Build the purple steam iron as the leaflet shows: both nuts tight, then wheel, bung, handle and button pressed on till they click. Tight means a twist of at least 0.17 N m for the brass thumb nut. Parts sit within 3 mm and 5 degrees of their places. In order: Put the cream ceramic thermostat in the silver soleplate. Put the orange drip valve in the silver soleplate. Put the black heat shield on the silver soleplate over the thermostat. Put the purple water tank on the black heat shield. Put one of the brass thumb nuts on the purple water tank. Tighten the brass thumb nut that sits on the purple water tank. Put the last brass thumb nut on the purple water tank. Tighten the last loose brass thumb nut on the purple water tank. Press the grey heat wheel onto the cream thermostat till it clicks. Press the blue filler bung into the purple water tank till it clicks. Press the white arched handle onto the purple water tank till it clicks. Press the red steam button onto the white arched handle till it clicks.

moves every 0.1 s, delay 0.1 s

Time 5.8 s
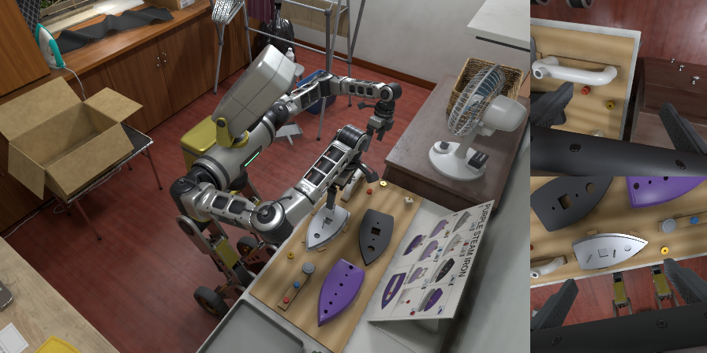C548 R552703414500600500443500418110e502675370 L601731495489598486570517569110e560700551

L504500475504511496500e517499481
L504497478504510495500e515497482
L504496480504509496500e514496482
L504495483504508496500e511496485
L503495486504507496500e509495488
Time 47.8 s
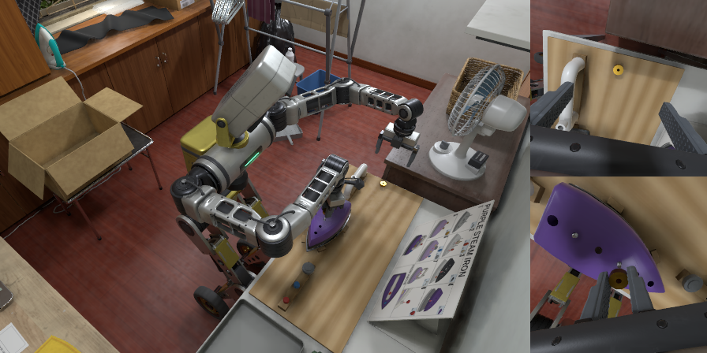C548 R548738423500600500524500403023e503687367 L615728477500600500581500441110e573692532

hold
R500500499
hold
R500502499
R499505500
R499506500
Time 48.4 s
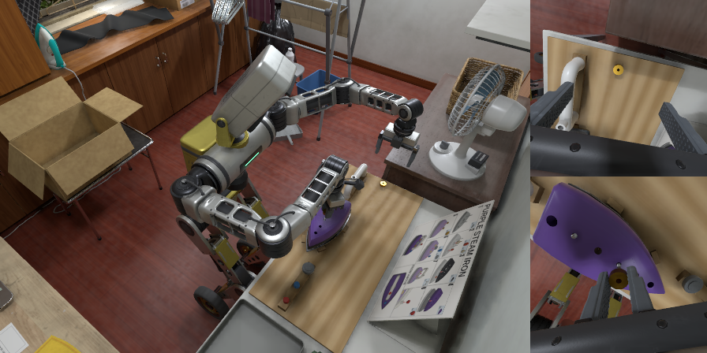C548 R548739423500600500524500403023e503688367 L615728477500600500581500441110e573692532

R499506499
R500506499
R500506500
R500506501
R500506500
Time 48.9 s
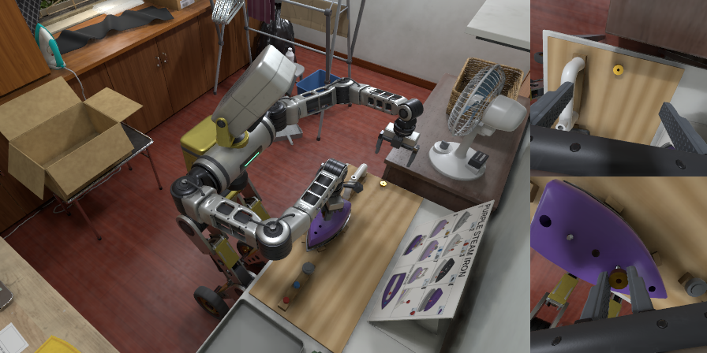C548 R548742423500600500524500403023e503690367 L615728477500600500581500441110e573692532

R500506500
R500505500
R500505500
R500506500
R500506500
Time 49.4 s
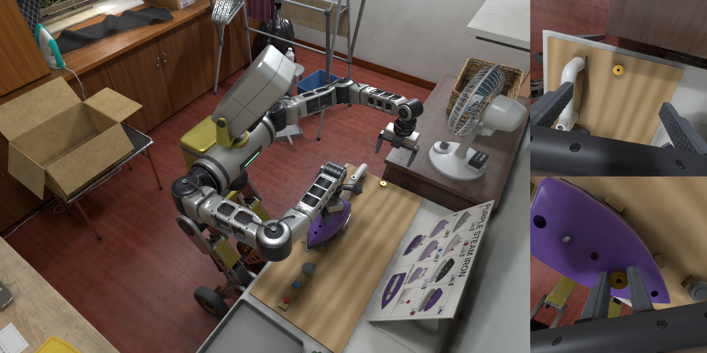C548 R548746423500600500524499403023e503691367 L615728477500600500581500441110e573692532

hold
hold
R500501500500512500500
R500501500500525500500
R500501500500540500500
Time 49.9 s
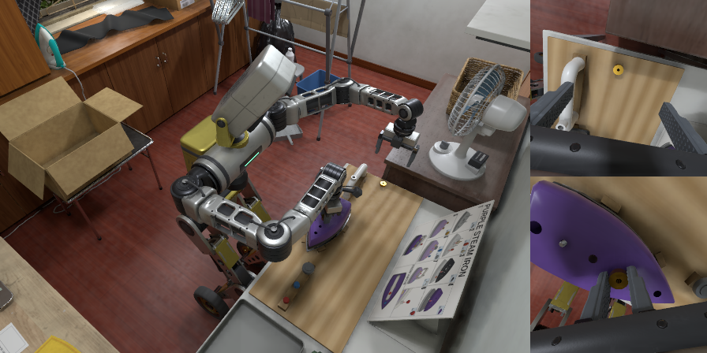C548 R548746423500600499507499400023e503691367 L615728477500600500581500441110e573692532

R500501500501551500500
R500501500501557500500
R500501500500558500500
R500501500500558500500
R500501500500558500500
